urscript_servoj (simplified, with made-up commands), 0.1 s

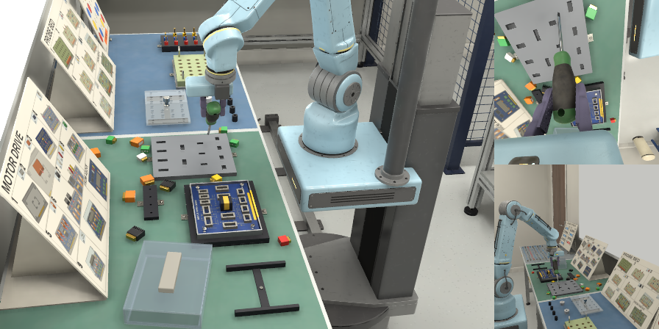R joints -32 9 -4 120 -24 64 -75, 389 156 159, -1 -13 -99, -100 1 1, 32. Torso joints 420. Base. Camera 562 1447 852, -16 -83 -54, -99 16 4
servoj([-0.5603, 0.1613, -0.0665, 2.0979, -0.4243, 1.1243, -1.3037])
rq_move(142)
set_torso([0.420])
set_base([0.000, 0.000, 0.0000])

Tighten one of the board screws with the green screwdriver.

servoj([-0.3698, 0.1879, -0.0562, 1.9920, -0.0534, 1.0839, -1.6812])
rq_move(254)
set_base([0.000, 0.000, 0.0001])
